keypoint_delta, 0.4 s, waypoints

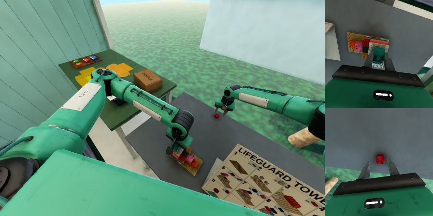R 415 619 500, 1 100 0, -91 0 42, 48. L 71 540 224, 0 100 0, -76 0 64, 30. Base. Head 15 48. Camera 668, 0 74 67, 100 0 0

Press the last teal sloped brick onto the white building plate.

R500500500 L507504504524499481478499519 B500500500 E499500
